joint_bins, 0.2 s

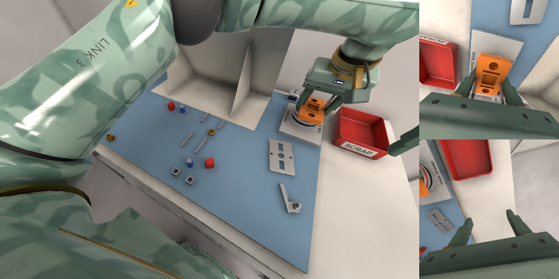R joints 146 46 -111 107 -99 109 20, 509 -221 123, 0 0 -100, 1 -100 0, 74. L joints 132 -5 -109 62 135 -93 92, 630 -54 80, 25 0 -97, -1 100 0, 57. Torso joints 155. Base. Head 30 52. Camera 221 38 328, 53 31 -79, 50 -86 0

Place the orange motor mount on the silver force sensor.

128 128 128 128 128 128 128 172 128 128 128 128 128 128 128 108 128 128 128 128 128 128
